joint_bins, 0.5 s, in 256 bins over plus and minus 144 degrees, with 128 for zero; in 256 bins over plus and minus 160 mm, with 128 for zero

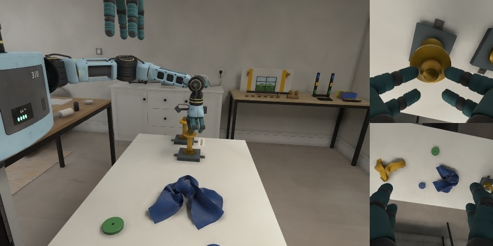R joints 156 22 -119 77 147 -107 -42, 396 -112 502, 0 0 -100, 0 100 0, 112, tips 19 -66 131, 19 66 131, -19 66 131, -19 -66 131. L joints 94 39 -108 56 -79 79 112, 597 334 113, 0 0 -100, -11 99 0, 31, tips 19 23 109, 19 -23 109, -19 -23 109, -19 23 109. Torso joints 690. Base. Camera 471 -587 475, 8 94 -32, 100 -8 3

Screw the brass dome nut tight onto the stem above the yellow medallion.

128 128 128 128 128 128 128 255 128 128 128 128 128 128 128 128 128 128 128 128 129 130 127 131 128 128 161 69 128 128 128 128 128 128 128 128 128 128 128 128 128 128 128 128
